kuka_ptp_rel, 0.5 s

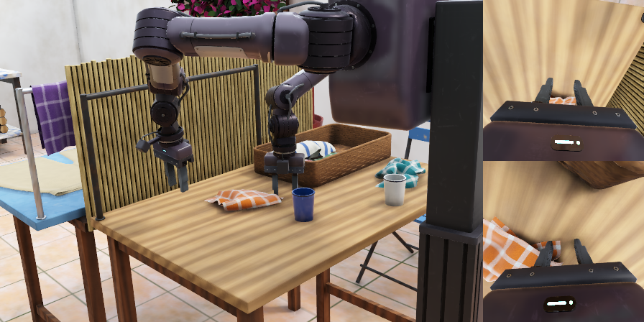R joints 77 34 -112 94 -61 -13 32, 436 -146 13, 1 1 -100, -89 -46 -1, 42. L joints 96 30 -119 81 -55 11 45, 564 150 113, 7 -15 -99, 99 -13 9, 42. Torso joints 794. Camera -448 1068 583, 62 -72 -29, -77 -64 -5

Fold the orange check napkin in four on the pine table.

R: PTP_REL {A1 0.49, A2 -2.46, A3 0.60, A4 -2.92, A5 -1.56, A6 1.77, A7 -0.51}
R: GRIP(39.2)
L: PTP_REL {A1 0.03, A2 0.12, A3 0.01, A4 0.18, A5 0.02, A6 -0.08, A7 0.03}
